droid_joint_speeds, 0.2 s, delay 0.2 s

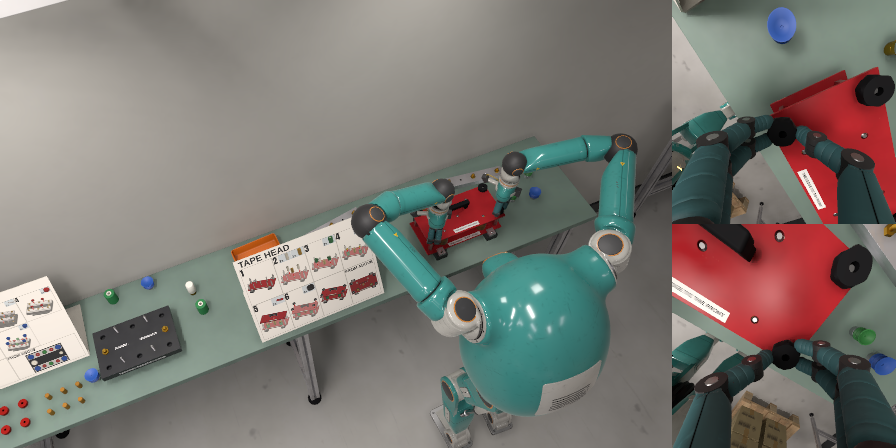R joints 100 64 -81 120 -81 81 -52, 390 -151 979, 0 0 -100, 61 -79 0, 22, tips 0 -20 145, 12 19 146, -12 19 147. L joints 118 53 -101 115 -74 68 52, 391 91 977, 1 1 -100, 88 -47 1, 23, tips 0 20 145, 12 -19 146, -12 -20 146. Torso joints 475. Base. Camera -489 721 2639, 52 -18 -83, -38 -93 -4

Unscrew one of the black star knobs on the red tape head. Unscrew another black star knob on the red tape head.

[-0.08, 0.01, 0.08, -0.02, 0.00, 0.05, -2.18, 0.94, 0.000, 0.000, 0.000, 0.000, 0.000, 0.000, 0.000, 0.000, 0.000, 0.12, -0.03, -0.18, -0.03, 0.12, -0.13, 2.10, 0.94, 0.000, 0.000, 0.000, 0.000, 0.000, 0.000, 0.000, 0.000, 0.000, 0.001, 0.000, 0.000, 0.00]
